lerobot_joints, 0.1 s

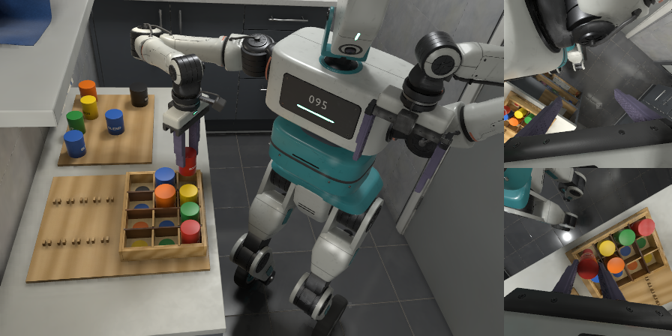R joints 77 67 -62 135 -82 105 -28, 312 -257 145, 0 0 -100, 99 12 0, 46. L joints 5 133 45 129 -27 92 -123, 217 214 333, 0 0 -100, 0 100 0, 128. Torso joints 320. Base. Camera 933 326 911, -62 -38 -68, -59 80 9
{"right_j1.pos": 77.2, "right_j2.pos": 66.6, "right_j3.pos": -61.8, "right_j4.pos": 135.5, "right_j5.pos": -81.8, "right_j6.pos": 105.1, "right_j7.pos": -28.3, "right_grip.pos": 36, "left_j1.pos": 5.2, "left_j2.pos": 132.6, "left_j3.pos": 45.0, "left_j4.pos": 128.8, "left_j5.pos": -27.1, "left_j6.pos": 91.6, "left_j7.pos": -123.4, "left_grip.pos": 100, "t1.pos": 319.6, "forward.pos": 0.0, "left.pos": 0.0, "turn_left.pos": 0.0}

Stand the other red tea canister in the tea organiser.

{"right_j1.pos": 76.5, "right_j2.pos": 66.8, "right_j3.pos": -62.0, "right_j4.pos": 135.7, "right_j5.pos": -82.6, "right_j6.pos": 104.6, "right_j7.pos": -28.5, "right_grip.pos": 28, "left_j1.pos": 5.1, "left_j2.pos": 132.6, "left_j3.pos": 45.0, "left_j4.pos": 128.8, "left_j5.pos": -27.1, "left_j6.pos": 91.6, "left_j7.pos": -123.4, "left_grip.pos": 100, "t1.pos": 319.6, "forward.pos": 0.0, "left.pos": 0.0, "turn_left.pos": 0.0}
